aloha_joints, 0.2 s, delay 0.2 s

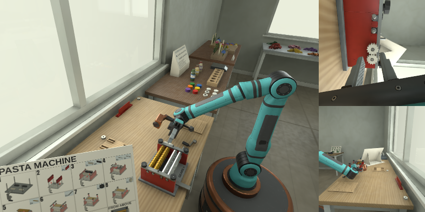R joints -15 -3 128 94 79 -51, 521 350 80, -8 100 -6, -27 4 96, 31. Base. Camera 302 1057 740, 33 -78 -53, -91 -42 6
[-0.263, -0.044, 2.234, 1.633, 1.385, -0.892, 0.28, 0.000, 0.000, 0.000]

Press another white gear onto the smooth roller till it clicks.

[-0.266, 0.030, 2.004, 1.274, 1.169, -0.674, 0.32, 0.000, 0.000, 0.000]
